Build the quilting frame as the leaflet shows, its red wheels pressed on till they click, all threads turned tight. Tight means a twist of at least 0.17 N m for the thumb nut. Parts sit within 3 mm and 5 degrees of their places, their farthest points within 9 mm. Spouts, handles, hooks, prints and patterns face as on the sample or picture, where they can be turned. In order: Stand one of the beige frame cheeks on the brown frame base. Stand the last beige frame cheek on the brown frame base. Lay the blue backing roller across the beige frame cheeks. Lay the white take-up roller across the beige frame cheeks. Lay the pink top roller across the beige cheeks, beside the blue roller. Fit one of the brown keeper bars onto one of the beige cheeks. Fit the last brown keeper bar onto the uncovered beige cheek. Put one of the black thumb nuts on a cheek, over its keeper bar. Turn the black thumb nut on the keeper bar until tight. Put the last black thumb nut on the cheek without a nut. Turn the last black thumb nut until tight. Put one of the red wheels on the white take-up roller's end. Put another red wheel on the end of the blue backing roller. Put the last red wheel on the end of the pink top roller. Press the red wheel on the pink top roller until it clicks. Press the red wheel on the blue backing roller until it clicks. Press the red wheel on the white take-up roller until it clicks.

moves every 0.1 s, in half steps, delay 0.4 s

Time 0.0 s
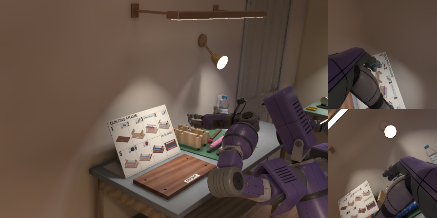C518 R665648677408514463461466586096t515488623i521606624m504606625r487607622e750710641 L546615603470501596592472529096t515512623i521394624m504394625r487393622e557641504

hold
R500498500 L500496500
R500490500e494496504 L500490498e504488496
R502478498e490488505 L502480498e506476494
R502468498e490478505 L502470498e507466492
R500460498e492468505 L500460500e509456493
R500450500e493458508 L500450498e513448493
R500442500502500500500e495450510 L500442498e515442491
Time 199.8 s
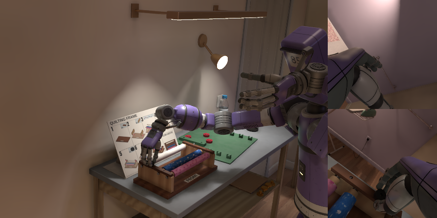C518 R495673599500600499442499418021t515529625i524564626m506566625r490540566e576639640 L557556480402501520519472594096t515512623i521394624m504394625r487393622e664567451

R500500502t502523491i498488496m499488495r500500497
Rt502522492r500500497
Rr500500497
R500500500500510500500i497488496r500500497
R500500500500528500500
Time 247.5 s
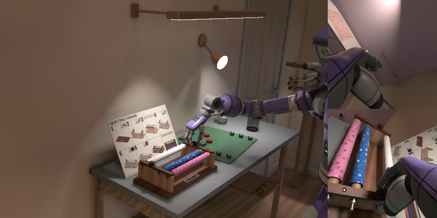C518 R546673660500600501424501435029t515525625i523569625m506569625r490540565e629640704 L607556536402500519518472594096t515512623i521394624m504394625r487393622e714567508

R502498500500518500500t501510497i500497499m500497498r500500497
R502502502502564500500t501515496i499495499m500495498
R502500498502594500500m500495498r500500497e543552545
R502500498500608500500i499494498m500495498r500500497e538554525
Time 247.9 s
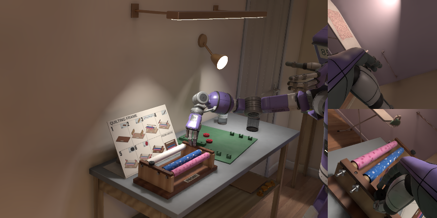C518 R546673660500600499465499406023t515527625i523566625m506566625r490540566e623634696 L606556536402501519518472594096t515512623i521394624m504394625r487393622e714567508

R500500498498614500500t502512497i500493498m500494498
R498498500498604502500r500500497
R498498500500582502500r500501497
R498498500500554500500
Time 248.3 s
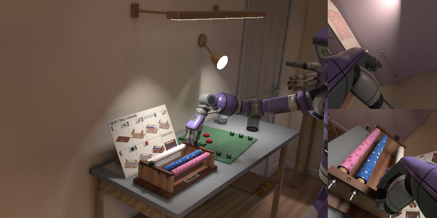C518 R546673660500600501420501440019t514531624i523565625m506565624r490540562e630643703 L606556536402501519518472594096t515512623i521394624m504394625r487393622e714567508

R498498500500526500500i499495499m499495499r500501498
R500498500t501511497m499496499r500501498
hold
Rt501509498i499496499m500497499r500501499
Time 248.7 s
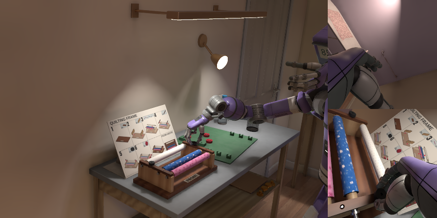C518 R546673660500600499400500496019t515530624i524564625m507564624r490541558e631647701 L606556536402501519518472594096t515512623i521394624m504394625r487393622e714567508

Rt501507498i499497499m500498499
Rt500503500i500499500m500499500
R500500500t500500499i501500500m500501500r500499500
Rt500499500i500501500m500501500
Rt500499500i500502500m500502500
Rt500498500i500503500m500502500
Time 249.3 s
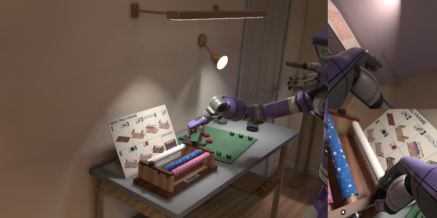C518 R546673660499600499400499499021t515529624i524565625m506565625r490542556e631647701 L606556536402500519518472594096t515512623i521394624m504394625r487393622e714567508

Rt500498500m500502500
Ri500501500
R500500500500498500500t500498500m500501500r500499504
R500500500500480500500m500501500r500499505
R500500500500458500500t501499500r500500507
R500500500500428500500m500501500r500500506
R500500500500404500500
R498500502500390500500
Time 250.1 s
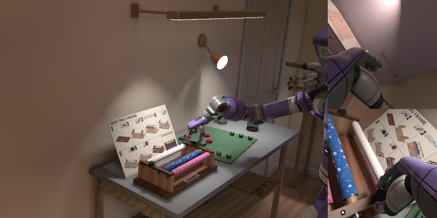C518 R546673660500600499400500497027t514526624i524568625m506568625r490541559e631647701 L606556536402501519518472594096t515512623i521394624m504394625r487393622e714567508

R498498502500388500500
R498498500500400502500t500502500i500498500m500498500
R498498498498420502500t500505499i499498499
R500500498500462500500t500502500i500497500
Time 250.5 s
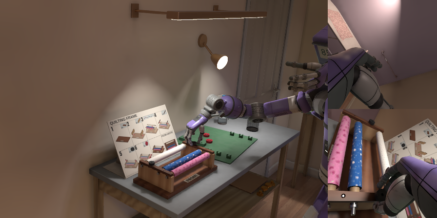C518 R546673660500600500416500446028t515525624i524568625m506569625r490541565e630643703 L607556536402501519518472594096t515512623i521394624m504394625r487393622e714567508

R502500500502514500500t500501500i500499500
R502500502502560500500t500507499i500497500m500497499r500500499
R500500502500592500500t501513497i499494499m500494498r500500497
R500500500500608500500t501513496i499494498m500494498
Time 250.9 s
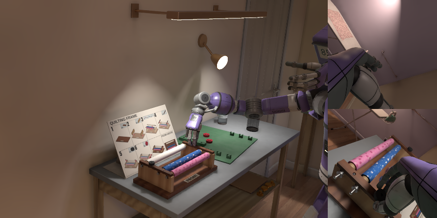C518 R545673660500600499465499406024t515527624i524566625m506567625r490541566e622635694 L606556536402501519518472594096t515512623i521394624m504394625r487393622e714567508

R500500498500612502500t501512496i499493498m500494498r500500497
R500500498498606502500t501512497i499493498r500500497
R498498500498584502500
R498498500498556500500r500500497
